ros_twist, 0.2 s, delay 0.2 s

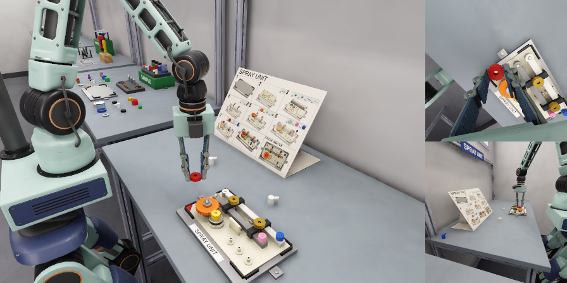R 307 -175 108, -1 1 -100, 93 -37 -1, 30. Base. Camera 15 -713 525, 48 74 -47, 84 -55 -1

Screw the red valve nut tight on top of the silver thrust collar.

twist: {linear: {x: -0.016, y: -0.104, z: -0.038}, angular: {x: 0.00, y: 0.01, z: 0.48}}
gripper: {position: 0.000}
cmd_vel: {linear: {x: 0.000, y: 0.000}, angular: {z: 0.00}}
